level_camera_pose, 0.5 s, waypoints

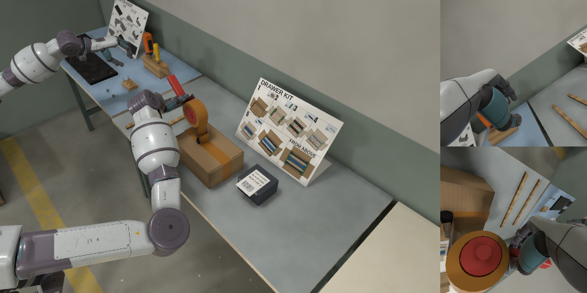R -158 757 1025, 75 14 64, -57 63 52, 15, tips 14 39 152, 31 72 154, 6 77 155. L -462 735 1325, 42 86 29, -71 50 -49, 36, tips 21 -30 153, 30 -86 155, 5 -86 154. Base. Camera 1009, 0 71 70, 100 0 0
R461689506575514564443563552015t500500500i500500500m500500500 L385684581542586529429550451036t500500500i500500500m500500500 B500500500

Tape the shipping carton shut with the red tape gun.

R460689507574514565439554558000t511536486i498482493m501481492
